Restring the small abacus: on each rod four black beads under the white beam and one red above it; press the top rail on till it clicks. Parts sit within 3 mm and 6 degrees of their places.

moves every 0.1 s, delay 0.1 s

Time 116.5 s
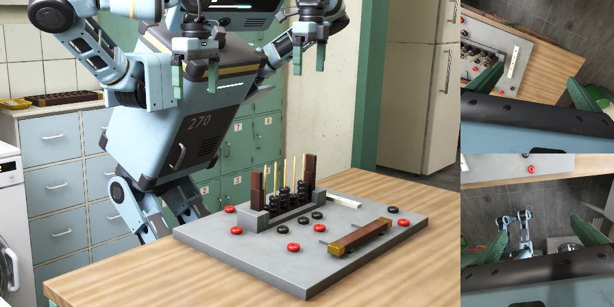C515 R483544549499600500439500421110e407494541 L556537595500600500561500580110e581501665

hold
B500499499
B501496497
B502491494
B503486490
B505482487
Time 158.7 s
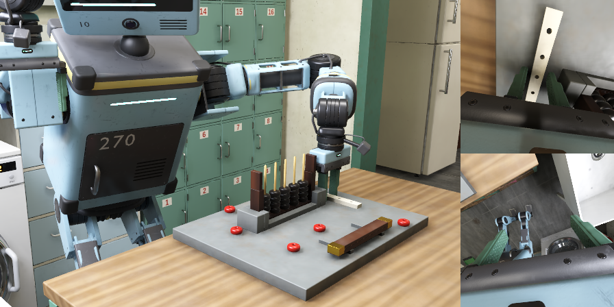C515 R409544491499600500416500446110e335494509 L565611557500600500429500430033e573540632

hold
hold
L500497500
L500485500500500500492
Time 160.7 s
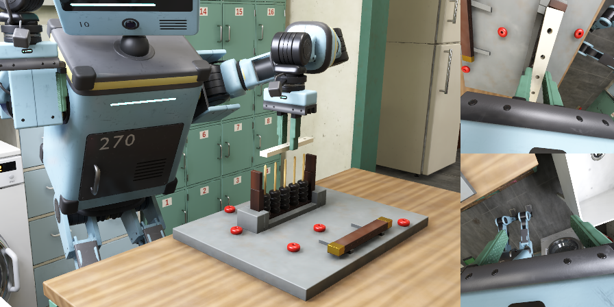C515 R408544491499600500416500446110e335494509 L536573530500600500427500568019e568521600

L499505499e500500499
L500500500500500500500e500499501
hold
L500500500
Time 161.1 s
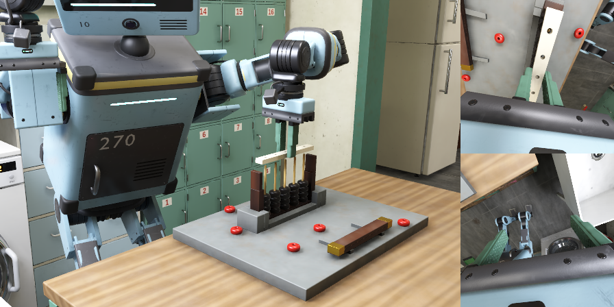C515 R408544491499600500416500446110e335494509 L535576529499600500430499571019e568523599

L500501500
L500504500
L500507500
L500511500
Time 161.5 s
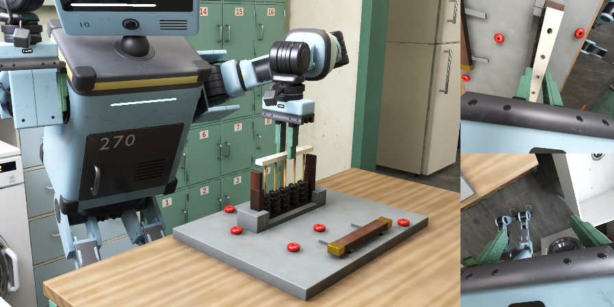C515 R409544491500600500416500446110e335494509 L535577529500600500430500571019e568523599

L500522500
L501531500
L501526500
L500515500
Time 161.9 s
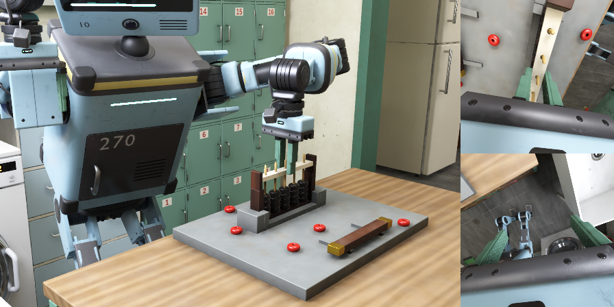C515 R409544491499600500416500446110e335494509 L535587529499600501430499571019e570527598

L499506500
hold
hold
hold
L501500500500499500521
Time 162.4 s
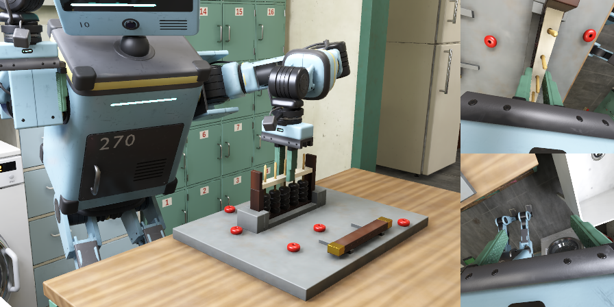C515 R409544491499600500416500446110e335494509 L535590529500600500430500571019e570529598

hold
L500500500
hold
L500492500
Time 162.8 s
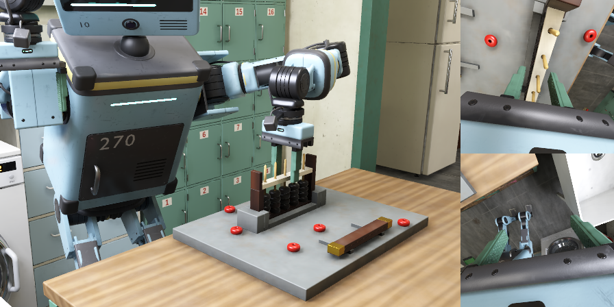C515 R409544491499600500416500446110e335494509 L535590529500600500429500570040e570529598

L501479499e498489502
L503467495e496484500
L506460491e494482497
L512469483
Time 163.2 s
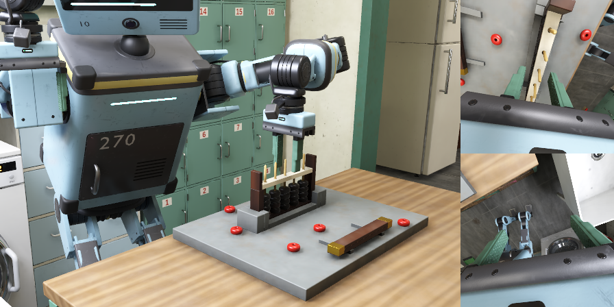C515 R409544491499600500416500446110e335494509 L536581529500600500429500570040e569525598

L520487474
L523507470
L522524471
L519536476499500499500
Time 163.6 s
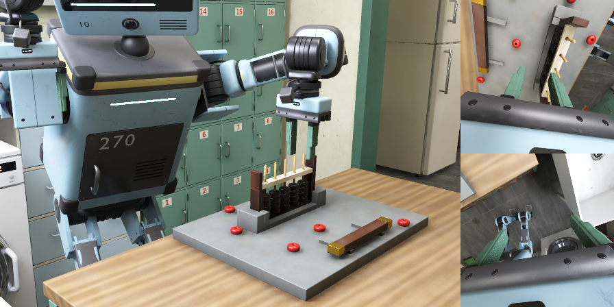C515 R408544491499600500416500446110e335494509 L543575519499600500429499570040e567523592

L516542479e499517485
L513544483e499517487
L510546487
L506542492
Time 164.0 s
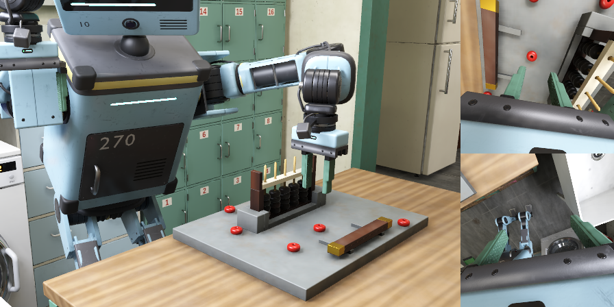C515 R409544491499600500416500446110e335494509 L550592509500600500429500570040e566531585

L503533496
L502521499
L500509500
hold
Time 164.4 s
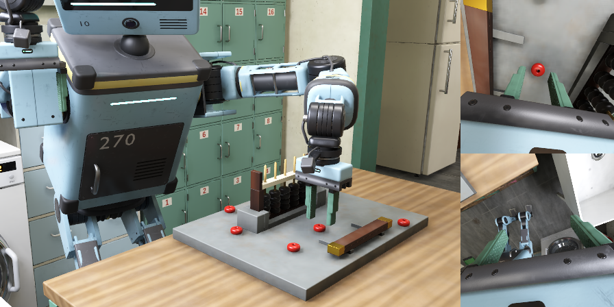C515 R409544491499600500416500446110e335494509 L552606507500600500429500571040e566538582

hold
hold
L500508501
L500515501
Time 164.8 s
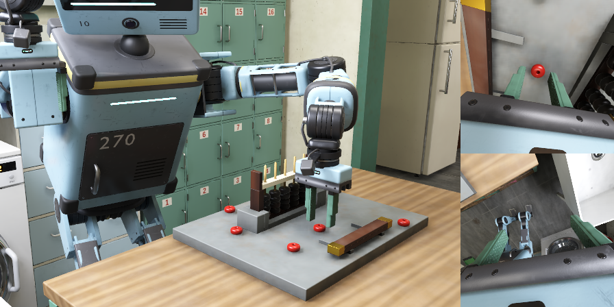C515 R409544491499600500416500446110e335494509 L552607507500600499429501571040e566538582

L500513501
hold
hold
hold
L500499500500500500481
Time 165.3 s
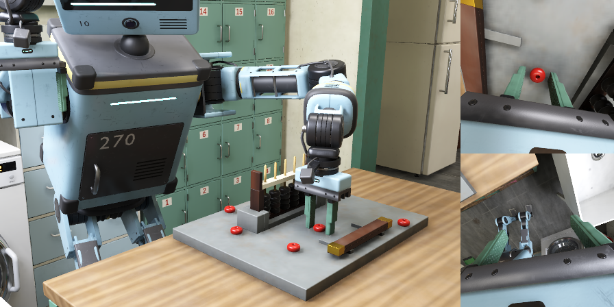C515 R408544491499600500416500446110e335494509 L552611507500600500429500571040e566540582

hold
L500500500
hold
L499493500
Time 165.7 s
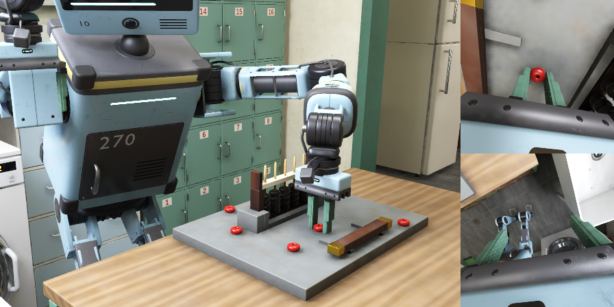C515 R409544491499600500416500446110e335494509 L552611507500600500429500571025e566540582

L499480501
L497467504
L493460510e500478509
L489457514
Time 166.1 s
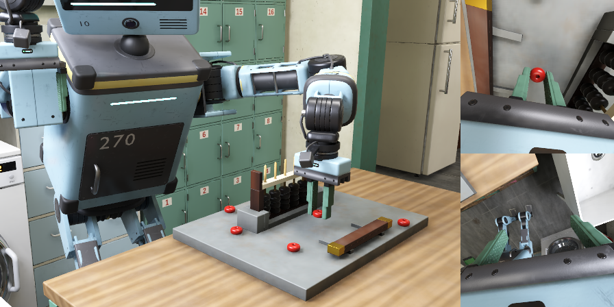C515 R409544491499600500416500446110e335494509 L551601509500600499429501571025e567537583

L486458518
L484461521501501500500
L481464525
L479469528
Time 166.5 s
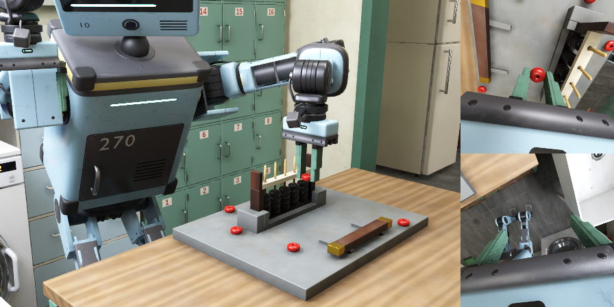C515 R409544491500600500416500446110e335494509 L545583517501600500430501571025e567528590

L478474529e501485519
L481485525
L487499517
L493507509
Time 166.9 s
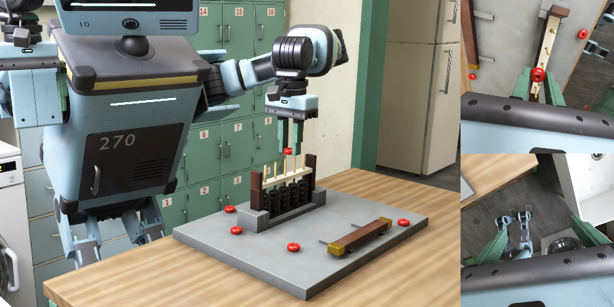C515 R408544491500600500416500446110e335494509 L536574528501600500430501571025e568522598

hold
hold
L499500500
hold
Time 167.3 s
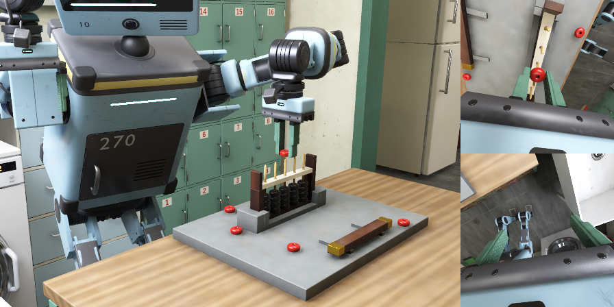C515 R409544491499600500416500446110e335494509 L535576530500600500430500571025e568523599

L500502500
L501503500
L500505501
L500508501
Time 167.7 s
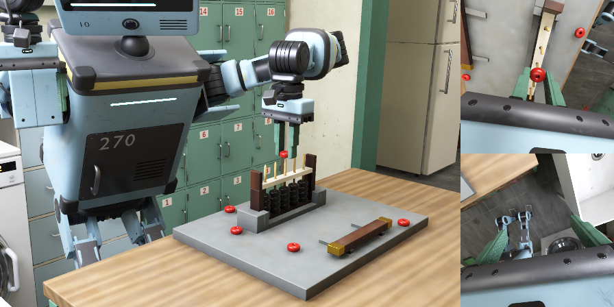C515 R409544491499600500416500446110e335494509 L535576530500600500430500571025e569523599

L500514500
L500521499
L500522500
L500516500
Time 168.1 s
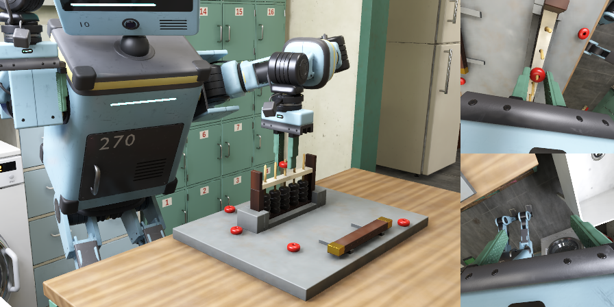C515 R409544491499600500416500446110e335494509 L535584530500600500430500571025e569526599

L500509500
hold
hold
L500500500500500500515
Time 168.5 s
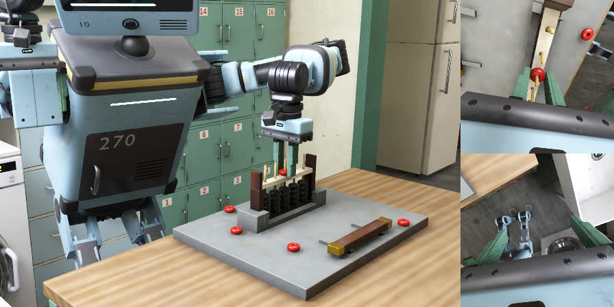C515 R408544491499600500416500446110e335494509 L535587530500600500430500571025e570528598

hold
hold
hold
L500497500
L499484500e498490502
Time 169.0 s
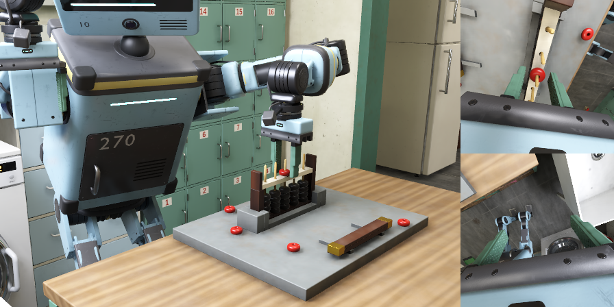C515 R409544491499600500416500446110e335494509 L535587530500600500430500571040e570528598

L496471500e496484501
L485468502e494483497
L473477504e493485492
L465499504
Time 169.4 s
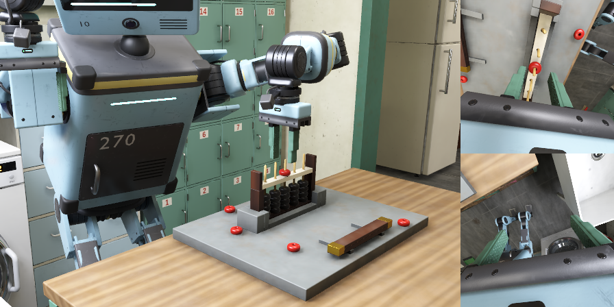C515 R409544491499600500416500446110e335494509 L532577530500600500430500571040e568522598

L462522504
L463538504500500501500
L466543504
L470544504e495514476
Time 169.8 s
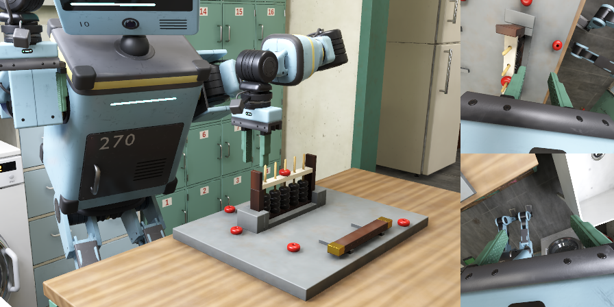C515 R408544491499600500416500446110e335494509 L516584532500600500430500571040e566523591

L474544503e494514476
L482539502e494514480
L489531501e497515486
L495517501
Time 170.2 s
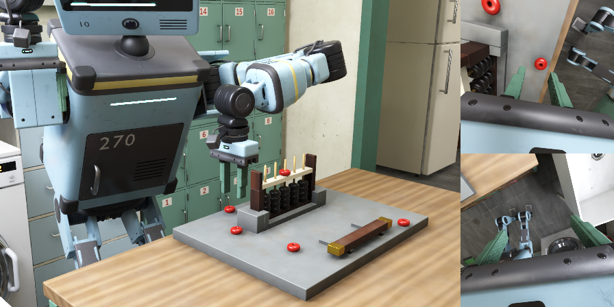C515 R408544491499600500416500446110e335494509 L505602534500600500430500571040e564529581

hold
hold
hold
hold
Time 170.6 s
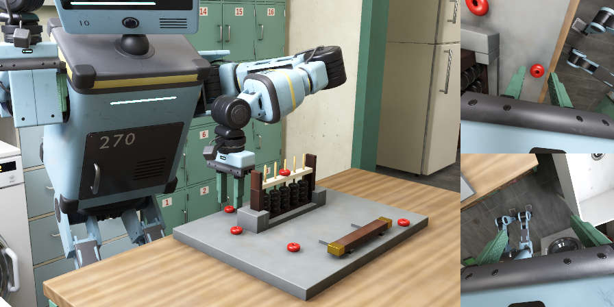C515 R408544491499600500416500446110e335493509 L504607534500600500430500571040e563531579

hold
L500509500
L500516500
L500512500
hold
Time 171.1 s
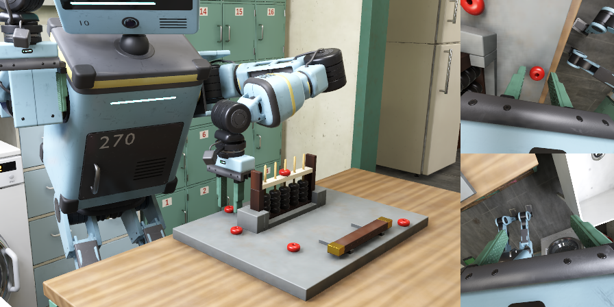C515 R408544491499600500416500446110e335494509 L504610534500600500430500571040e564533578

hold
L500500500
L500500500500500500481
hold
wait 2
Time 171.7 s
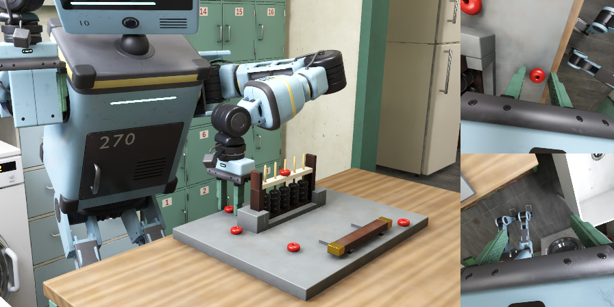C515 R409544491499600500416500446110e335493509 L504611534500600500430500571040e564534578

hold
hold
hold
hold
L500497500
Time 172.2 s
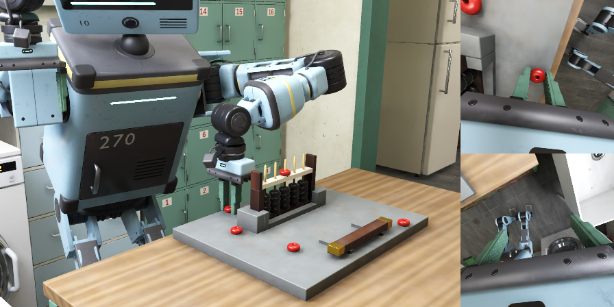C515 R409544491499600500416500446110e335493509 L504611534500600500430500571024e564534578

L501483499
L502467498
L505455496e499475511
L509449492e498473512
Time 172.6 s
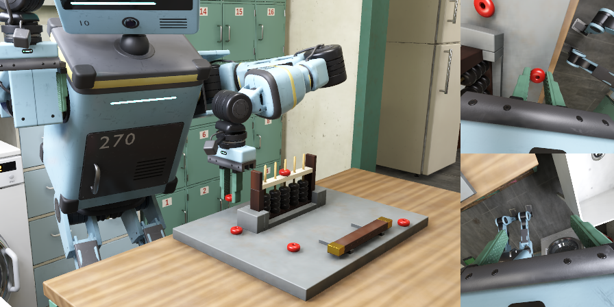C515 R409544491499600500416500446110e335493509 L505601533500600500430500571024e564530580

L515448487e498477512
L521452482e498481510
L528462477
L532472473
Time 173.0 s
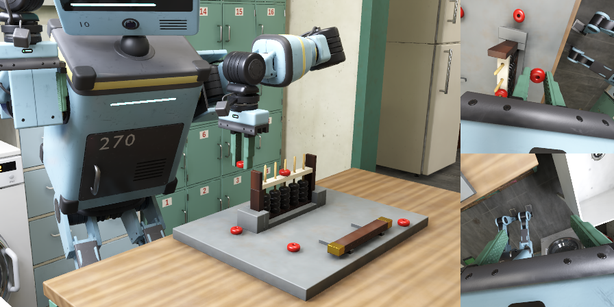C515 R409544491500600500416500446110e335494509 L512580527500600500430500571024e563520585

L528488476
L520501483
L510505491
hold
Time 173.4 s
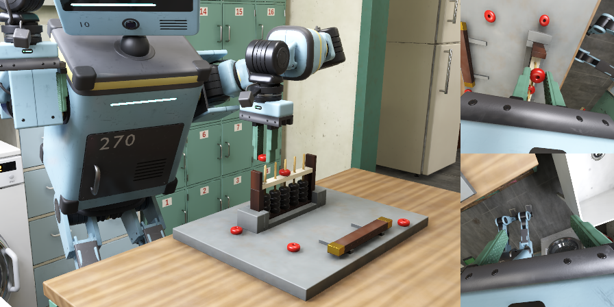C515 R409544491499600500416500446110e335494509 L523576518500600500430500571024e563520584

L500501500
hold
hold
L500501500
L500503500
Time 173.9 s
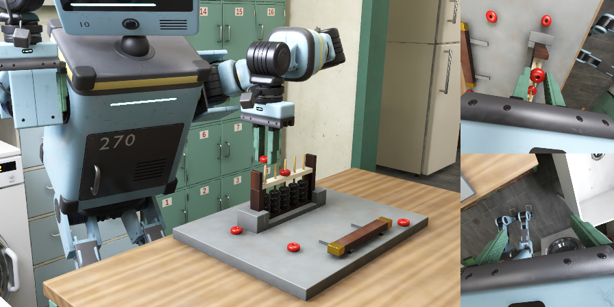C515 R409544491499600500416500446110e335494509 L523576517500600500430500571024e563521584

L500506500
L500509500
L500517500
L500522500
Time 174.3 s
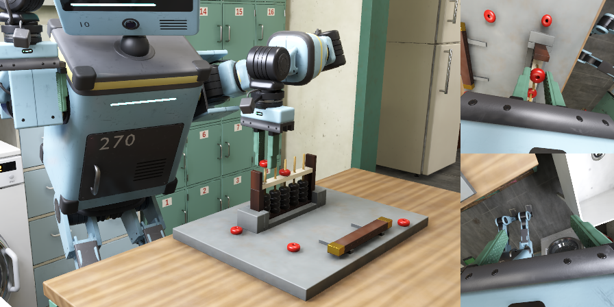C515 R409544491499600500416500446110e335494509 L523579517500600500430500571024e563522583

L500520500e501506498
L500513500
hold
L500502500
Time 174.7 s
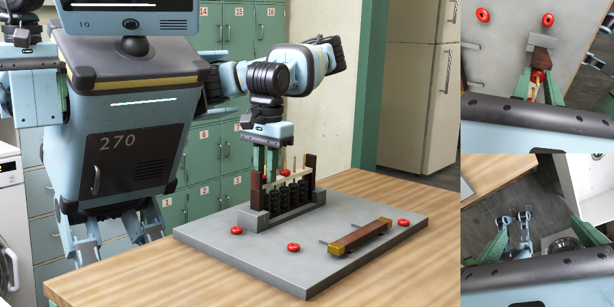C515 R409544491499600500416500446110e335494509 L523587517500600500430500571024e564525583

hold
hold
L500500500501500500516
hold
L500500500500500500500
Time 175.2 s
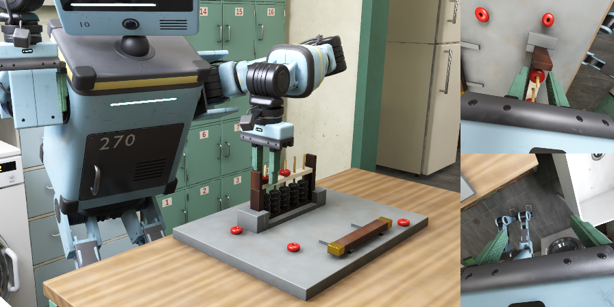C515 R409544491499600500416500446110e335494509 L523587517500600501430500571039e564525583

hold
L499497500
L496484497
L491473491
L479478481
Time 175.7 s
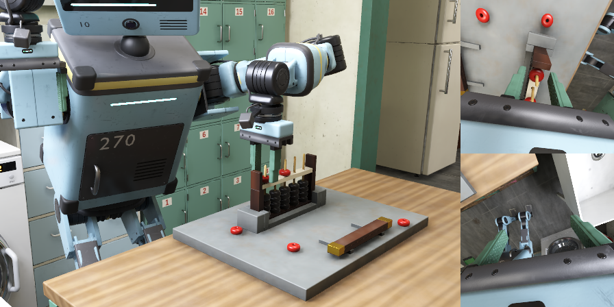C515 R409544491499600500416500446110e335494509 L522584517500600500430500571040e563524582

L469493473
L470517473e479502466
L477537478
L485549486
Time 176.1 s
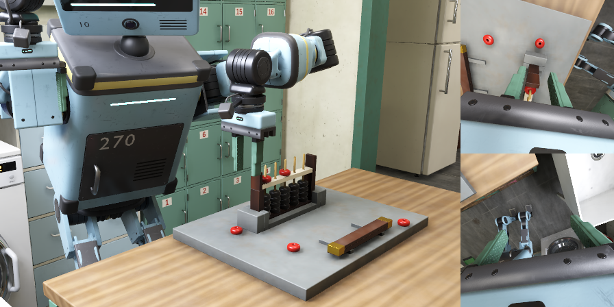C515 R408544491499600500416500446110e335494509 L511581507500600501430500571040e555522570

L491551492
L496545496
L499534498
L500519500
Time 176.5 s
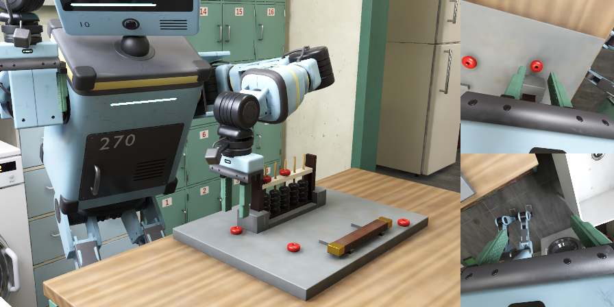C515 R409544491499600500416500446110e335494509 L507602503500600501430500571040e553532563

hold
hold
hold
L500508500
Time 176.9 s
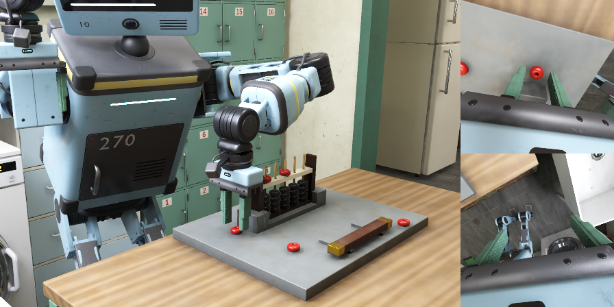C515 R409544491499600500416500446110e335494509 L507607503500600500430500571040e553534562

L501515500
L501512501
hold
hold
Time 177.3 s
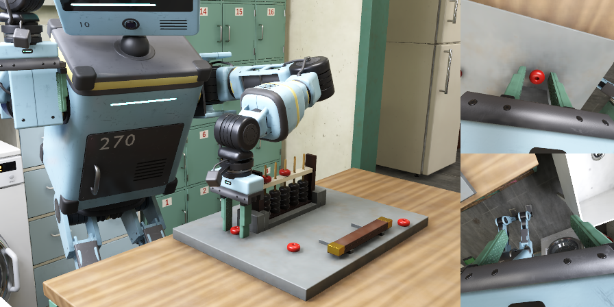C515 R409544491499600500416500446110e335494509 L507611503500600500430500571040e553537562

hold
L500500500500500500482
hold
hold
hold
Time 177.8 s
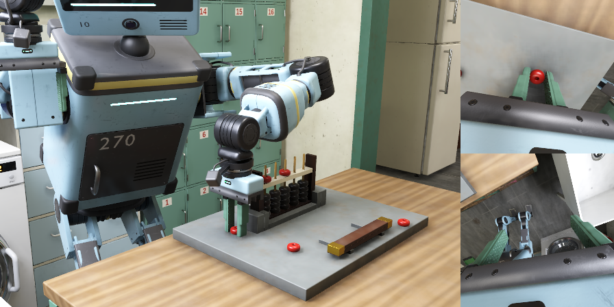C515 R409544491499600500416500446110e335494509 L507611503500600500430500571025e553537562

L500491500e498493499
L500476500500500500497e498485502
L500462500e500479506
L501453502e500476508
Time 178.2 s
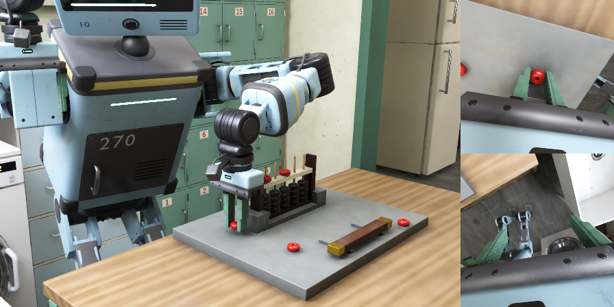C515 R409544491499600500416500446110e335494509 L507606503500600500430500571025e553533562

L504449505e501475511
L509449509e504476516
L516454515e508478522
L524461522
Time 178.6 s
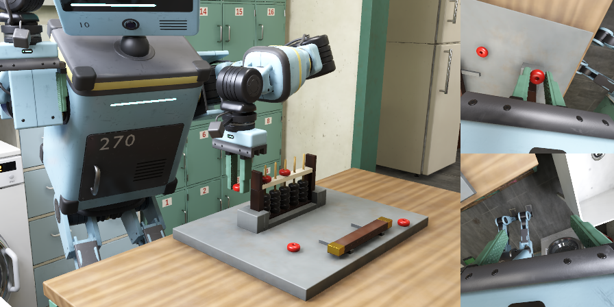C515 R408544491500600500416500446110e335494509 L509585505500600500430500571025e554523568

L530473529
L535487533
L532499530
L523508522
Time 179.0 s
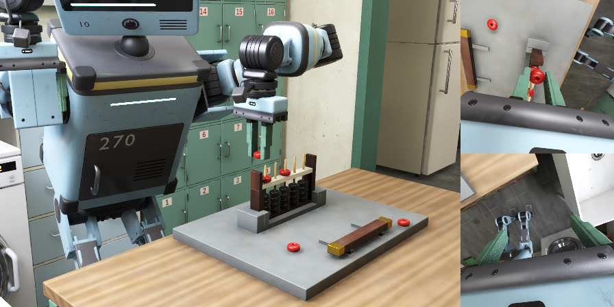C515 R408544491500600500416500446110e335494509 L521573517500600500430500571025e561519583

L513510512
L505506504
hold
hold
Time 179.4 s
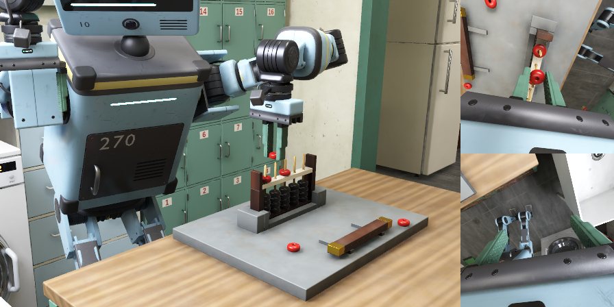C515 R409544491500600500416500446110e335494509 L528575523500600500430500571025e566522590

L500500500
L501501500
L502503500
L502505500
L501508500
